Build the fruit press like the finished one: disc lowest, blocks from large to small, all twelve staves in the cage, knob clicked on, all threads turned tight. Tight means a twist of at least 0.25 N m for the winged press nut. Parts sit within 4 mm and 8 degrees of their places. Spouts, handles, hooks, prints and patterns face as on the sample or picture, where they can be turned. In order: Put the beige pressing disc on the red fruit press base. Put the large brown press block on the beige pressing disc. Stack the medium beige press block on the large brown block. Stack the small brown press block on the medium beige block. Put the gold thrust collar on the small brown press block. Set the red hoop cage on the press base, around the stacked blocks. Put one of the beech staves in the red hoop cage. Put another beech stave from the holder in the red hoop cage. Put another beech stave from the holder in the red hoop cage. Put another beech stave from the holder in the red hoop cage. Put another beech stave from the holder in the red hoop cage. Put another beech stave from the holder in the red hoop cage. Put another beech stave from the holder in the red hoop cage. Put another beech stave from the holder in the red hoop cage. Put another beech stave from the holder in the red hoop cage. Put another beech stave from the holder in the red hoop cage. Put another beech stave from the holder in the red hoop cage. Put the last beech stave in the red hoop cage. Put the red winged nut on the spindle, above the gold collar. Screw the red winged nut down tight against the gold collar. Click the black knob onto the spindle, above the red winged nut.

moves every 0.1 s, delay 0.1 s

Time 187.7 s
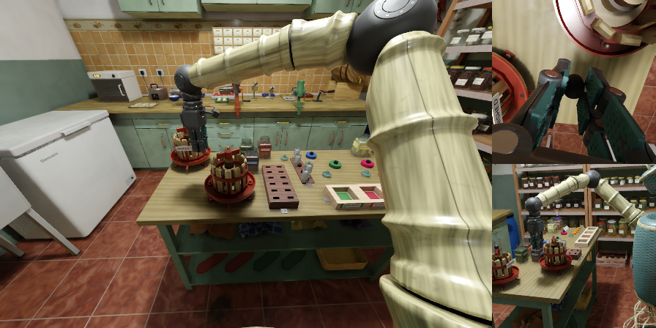C532 R456572392499600501486501401020e560493335 E491533

R541472481e540487479
R541473481e539489479
R539476482e537492480
R528489487e527497487
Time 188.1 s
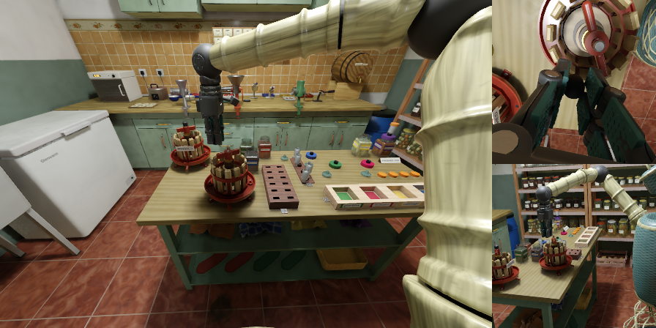C532 R474559384499600501486501401020e578487326 E491533

R517502493
R507506497
hold
hold
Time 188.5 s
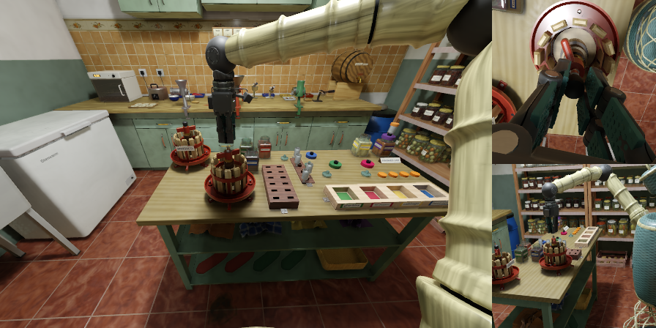C532 R482557380500600500486500401020e587486321 E491533

hold
hold
R499500500
R498500500
hold
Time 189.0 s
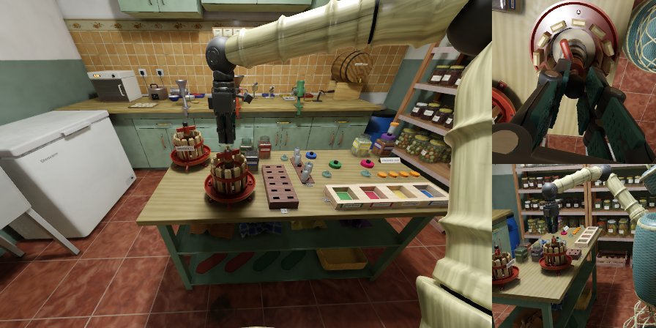C532 R482557380500600500486500401020e587486322 E491533

hold
hold
R500506500
R500511500
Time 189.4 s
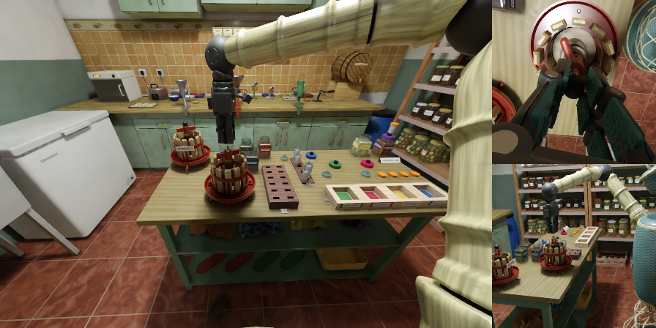C532 R482558380500600500486500401020e586486322 E491533

R500512500
R500509499
R499507499
R499508500
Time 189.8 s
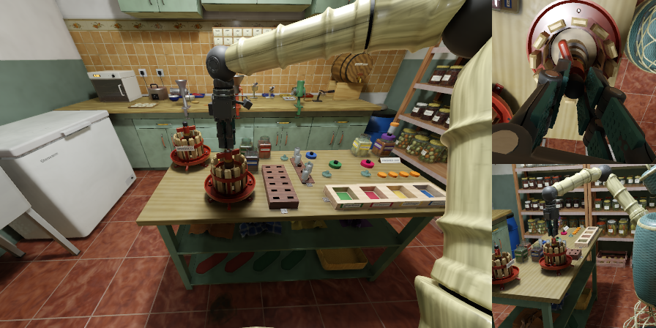C532 R482563380500600500486500401020e586487323 E491533

R499508500
R499508500
R499510500
R499513500
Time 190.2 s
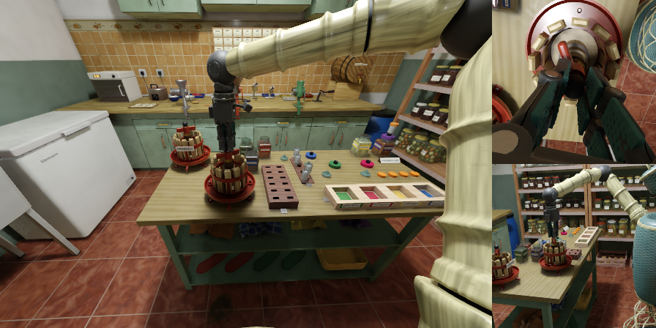C532 R482564381499600501486500401020e586487323 E491533

hold
hold
R499507500e500504504
R498502500e501503503
